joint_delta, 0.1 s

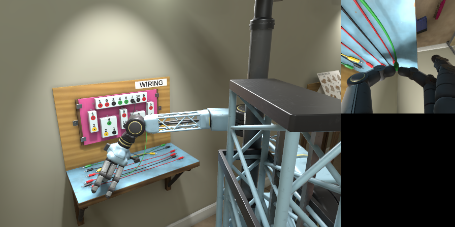R joints -90 83 89 95 -78 54 -100, -602 471 785, -55 -12 -83, 22 -98 0, 4, tips 0 -18 159, 30 95 176, 0 9 160, -30 94 177. Torso joints 333. Base. Camera -314 -414 1342, 1 96 -29, 100 -2 -1

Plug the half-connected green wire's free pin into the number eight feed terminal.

R496499499502498497500496t500508496i500500500m500489494r500501500 B500500500
